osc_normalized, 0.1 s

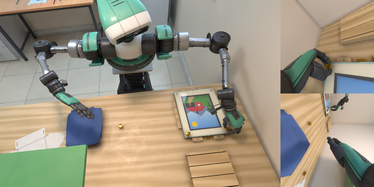R 497 -293 190, 76 -12 -64, 17 99 2, 30, tips 55 104 74, 27 144 97, 5 153 102, -18 145 97, -40 123 85. L 553 491 35, -1 1 -100, -85 -53 0, 16, tips 16 -32 123, 24 -63 125, 7 -62 124, -10 -41 58, -21 -40 53. Base. Camera 888 55 922, -57 -1 -82, 7 100 -6

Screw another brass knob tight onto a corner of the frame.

[0.000, 0.000, 0.000, 0.000, 0.000, 0.000, 0.37, 0.000, 0.000, 0.000, 0.000, 0.000, 0.000, 0.000, 0.000, 0.000, 0.000, 0.000, 0.000, 0.000, 0.000, 0.000, 0.000, 0.000, 0.000, -0.003, -0.004, -0.007, 0.99, 0.000, 0.000, 0.000, 0.000, 0.000, 0.000, 0.000, 0.000, 0.000, 0.000, 0.000, 0.000, -0.003, -0.006, -0.006, 0.000, 0.000, 0.000]
